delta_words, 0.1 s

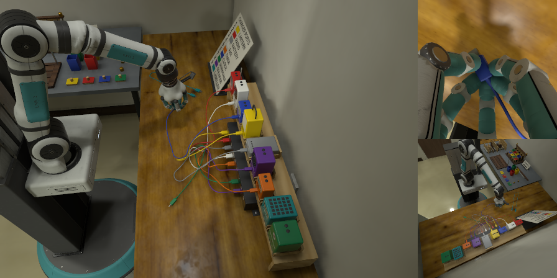R -127 824 837, 9 99 15, -31 17 -94, 12, tips 0 -25 145, 14 -4 149, 6 7 144, -5 6 146, -12 -4 148. Base. Camera 906, 1 78 63, 100 -1 0

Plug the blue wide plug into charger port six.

R right 8 up 25 near 44 tipaway 6 cw 8 tipright 3 close 12t500505498i482505490m494493495r508490493l516505491 B500500500
